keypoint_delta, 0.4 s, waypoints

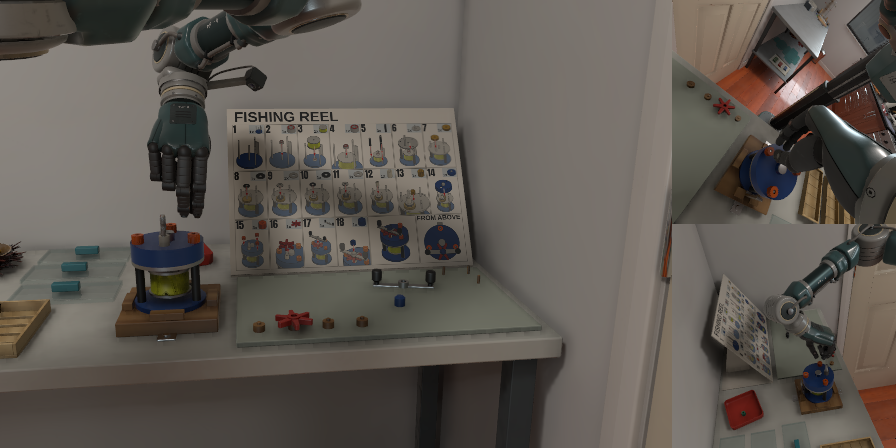R -191 199 841, -5 100 -2, 19 -1 -98, 5, tips 15 36 125, 21 57 125, 4 56 125, -10 40 66, -22 39 59. Base. Camera 361, 0 26 97, 100 -1 0

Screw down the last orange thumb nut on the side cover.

R497490499494499487522500521t500500500i500500500m500501500r500500500l500500500 B500500500
